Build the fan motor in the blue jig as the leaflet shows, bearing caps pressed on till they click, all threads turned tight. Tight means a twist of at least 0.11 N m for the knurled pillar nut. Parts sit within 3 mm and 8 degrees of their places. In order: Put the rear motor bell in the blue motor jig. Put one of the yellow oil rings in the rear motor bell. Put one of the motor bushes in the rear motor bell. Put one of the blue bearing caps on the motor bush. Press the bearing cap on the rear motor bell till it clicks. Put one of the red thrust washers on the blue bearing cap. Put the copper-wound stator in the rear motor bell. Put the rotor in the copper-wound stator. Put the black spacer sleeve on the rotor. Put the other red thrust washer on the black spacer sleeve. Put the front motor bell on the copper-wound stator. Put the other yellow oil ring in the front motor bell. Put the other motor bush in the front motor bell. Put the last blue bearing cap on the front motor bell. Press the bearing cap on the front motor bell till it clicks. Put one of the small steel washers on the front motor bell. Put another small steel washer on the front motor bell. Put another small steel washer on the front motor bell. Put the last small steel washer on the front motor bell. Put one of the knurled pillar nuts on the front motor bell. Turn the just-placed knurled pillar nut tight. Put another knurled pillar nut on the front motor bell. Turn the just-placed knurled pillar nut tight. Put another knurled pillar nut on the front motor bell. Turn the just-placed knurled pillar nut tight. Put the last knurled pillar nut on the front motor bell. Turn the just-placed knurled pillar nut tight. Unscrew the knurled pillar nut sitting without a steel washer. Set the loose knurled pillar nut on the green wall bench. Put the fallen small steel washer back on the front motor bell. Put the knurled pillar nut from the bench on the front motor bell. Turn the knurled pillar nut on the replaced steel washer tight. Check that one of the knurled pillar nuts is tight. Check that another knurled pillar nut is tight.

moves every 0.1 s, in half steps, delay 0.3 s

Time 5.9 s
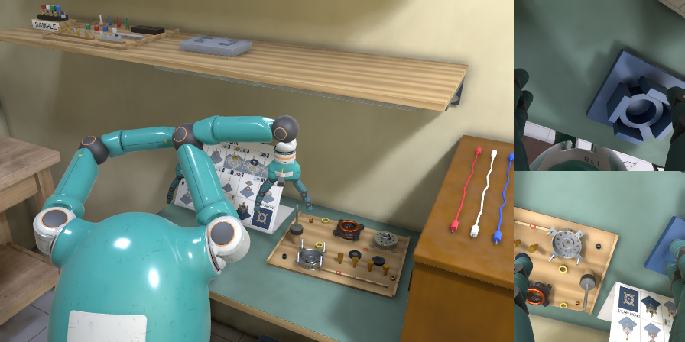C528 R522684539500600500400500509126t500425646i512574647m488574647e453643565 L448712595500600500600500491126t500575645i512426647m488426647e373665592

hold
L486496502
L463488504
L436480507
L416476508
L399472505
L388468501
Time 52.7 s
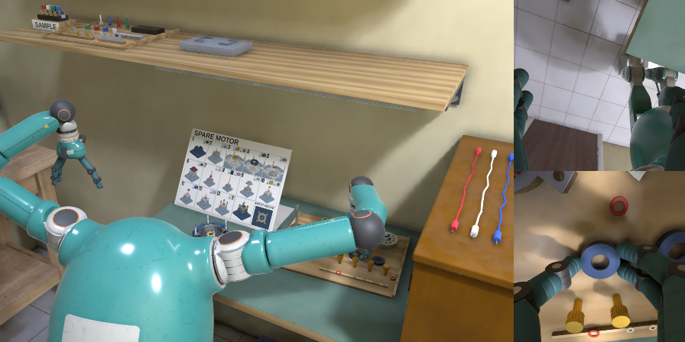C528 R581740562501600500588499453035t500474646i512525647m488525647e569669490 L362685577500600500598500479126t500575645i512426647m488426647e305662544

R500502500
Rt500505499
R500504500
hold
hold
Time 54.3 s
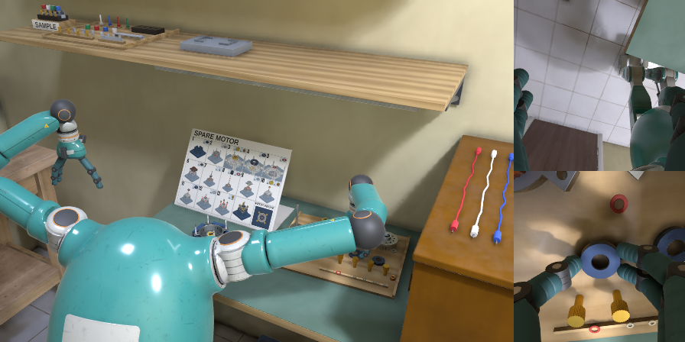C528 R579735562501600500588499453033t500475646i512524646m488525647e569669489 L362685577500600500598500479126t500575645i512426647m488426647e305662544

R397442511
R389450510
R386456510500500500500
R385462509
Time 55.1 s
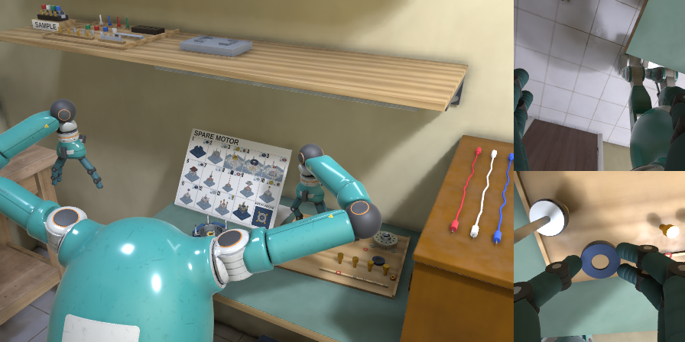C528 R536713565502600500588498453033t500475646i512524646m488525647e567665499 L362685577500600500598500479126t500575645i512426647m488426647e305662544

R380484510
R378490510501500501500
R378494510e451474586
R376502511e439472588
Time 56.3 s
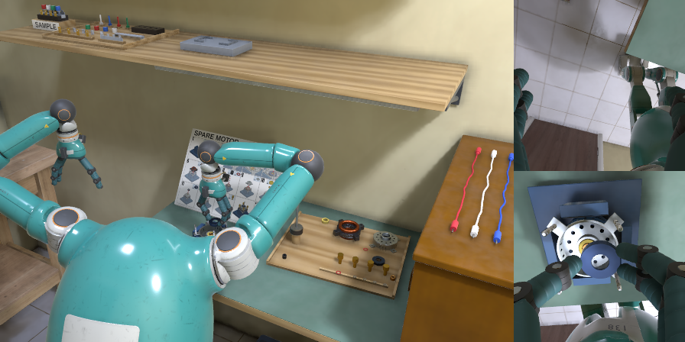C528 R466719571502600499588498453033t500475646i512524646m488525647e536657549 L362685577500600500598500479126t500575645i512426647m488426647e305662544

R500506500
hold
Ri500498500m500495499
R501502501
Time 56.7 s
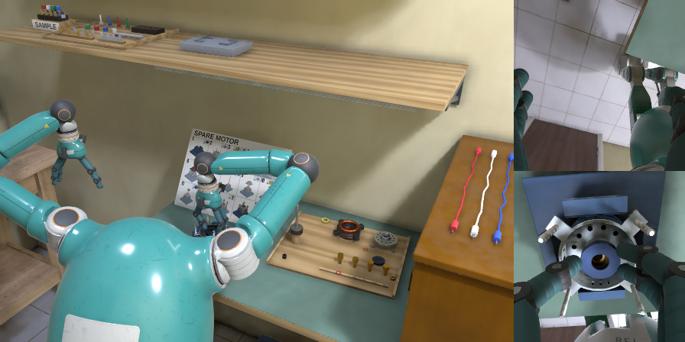C528 R465725571501600499588499453033t500475646i512524646m488525647e535660551 L362685577500600500598500479126t500575645i512426647m488426647e305662544

R499506501
R499510501t500504499i500498500m500496499
R499506501t500501500i500499500m500499500
Rt500499500i500501500m500501500
Rt500498500i500502500m500502500
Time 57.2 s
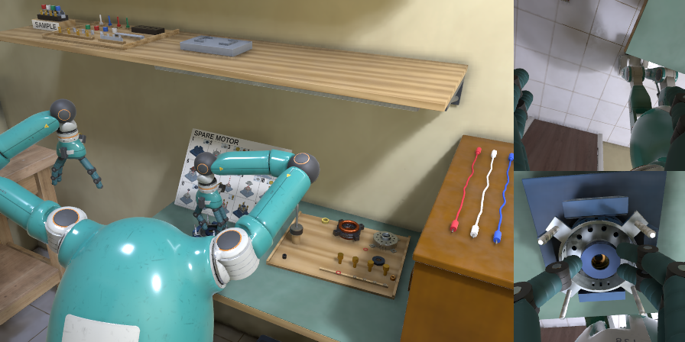C528 R465726571501600499588499453033t500475646i512524647m488525647e535660552 L362685577500600500598500479126t500575645i512426647m488426647e305662544

Rt500498500i500503500m500502500
Rm500502500
Rt500498500
Rm500502500
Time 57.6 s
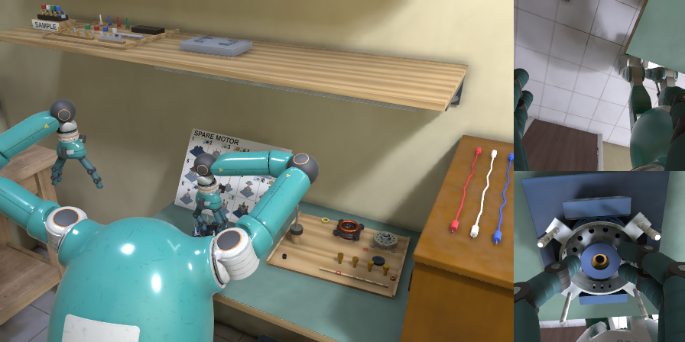C528 R465726571501600499588499453035t500473646i512525647m488526647e535660552 L362685577500600500598500479126t500575645i512426647m488426647e305662544

Rt500497500i500502500
R500496500m500503500
R500492500t500503500i500496500m500496500
R500490500t500511500i500488500m500488500
R503490500499500499500t500512500i500488500
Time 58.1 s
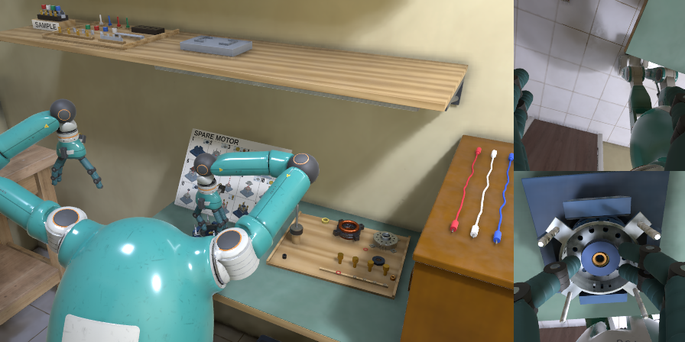C528 R465726571501600499589499453038t500472645i512527647m488527647e535660552 L362685577500600500598500479126t500575645i512426647m488426647e305662544

Rt500502499i500498499m500498499
Rt500504499i500496499m500497499
Rt500501500i500498500
Rt500504500i500496500m500496500
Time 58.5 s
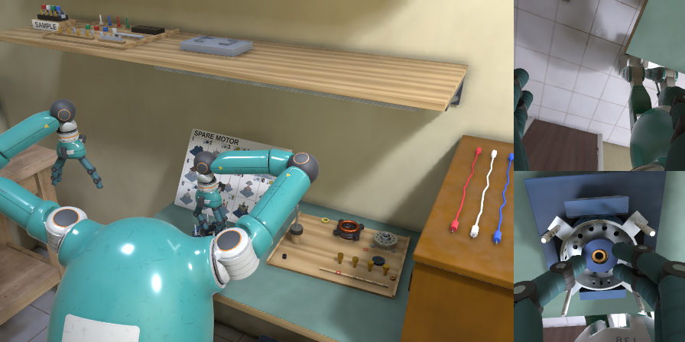C528 R465724571502600499589498453018t500482645i512517647m488517647e535659551 L362685577500600500598500479126t500575645i512426647m488426647e305662544

hold
hold
Rt500500501m500501500
R499504499t500502500i500498500m500499500
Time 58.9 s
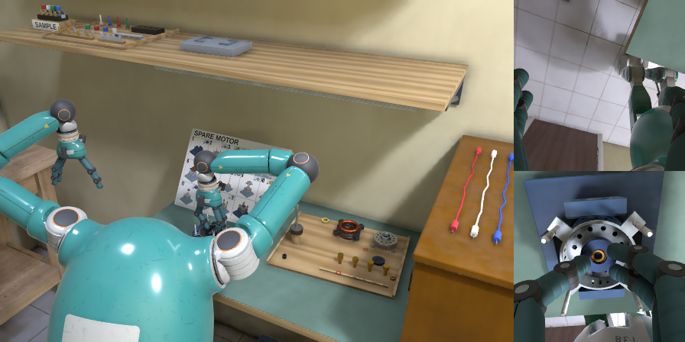C528 R465724571502600499589498453013t500485645i512514646m488515646e535659551 L362685577500600500598500479126t500575645i512426647m488426647e305662544

R499508499t500501500i500499500
R500510500t500499500i500501500
R501510501t500499500
R501510501
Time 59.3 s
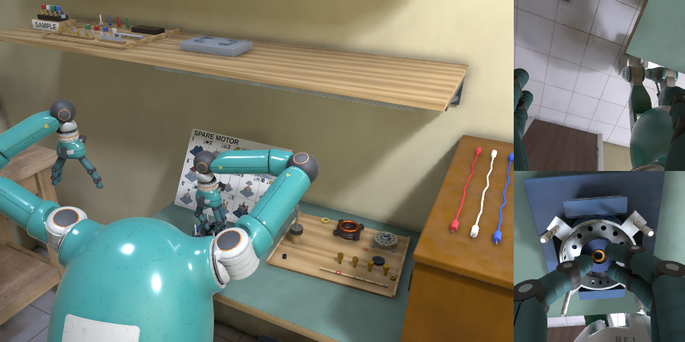C528 R465725571502600499589498453011t500486645i512513646m488514646e535660552 L362685577500600500598500479126t500575645i512426647m488426647e305662544

R501512501
R501516501i500501501m500500501
R501520501t500500501i500499500m500499500
R501522501t500501500
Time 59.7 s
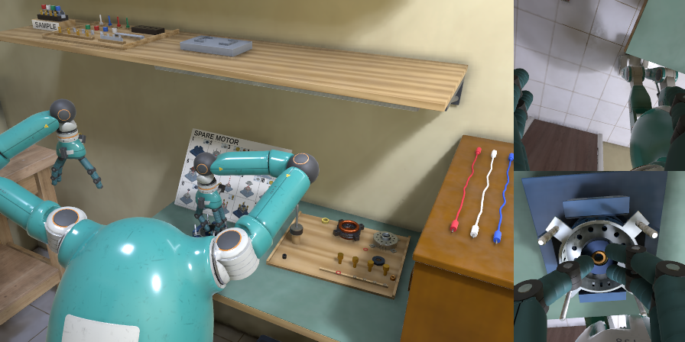C528 R465726571501600499589498454011t500486644i512514646m488514646e535660552 L362685577500600500598500479126t500575645i512426647m488426647e305662544

R503526500
R503530500m500498500
R501500501500500500500
hold
hold
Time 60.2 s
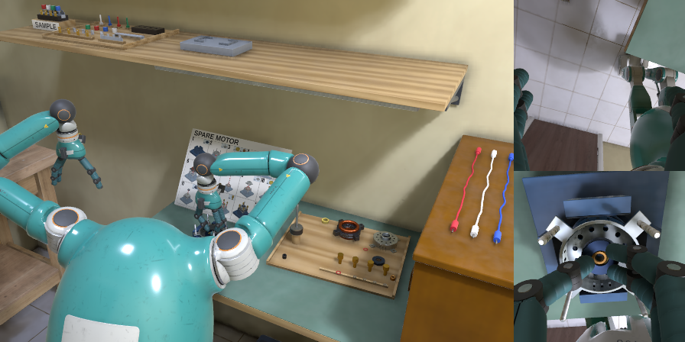C528 R464726571501600499589499453011t500487644i512514646m488515646e535661552 L362685577500600500598500479126t500575645i512426647m488426647e305662544

Ri500499500m500499500
hold
hold
R501488499499500499500
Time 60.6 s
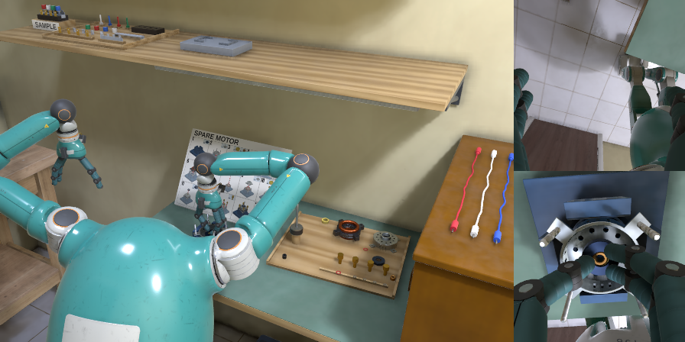C528 R465726571501600499589499453009t500487644i512512646m488513646e535661552 L362685577500600500598500479126t500575645i512426647m488426647e305662544

R501478499t500499500i500501500m500501500
R500482500t500496501i500504501m500503501
Rt500495501i500505501m500504501
hold
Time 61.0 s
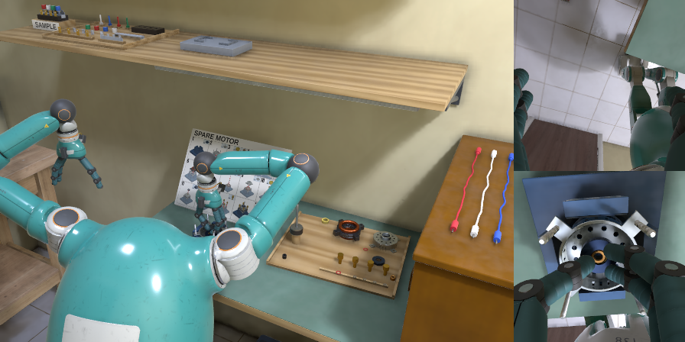C528 R465723571502600499589498454009t500487644i512513646m488513646e535659551 L362685577500600500598500479126t500575645i512426647m488426647e305662544

hold
Rm500502500
Rt500491503i500509502m500509502
Rt500473506i500527505m500527505
R500500500t500459504i500545503m500545503
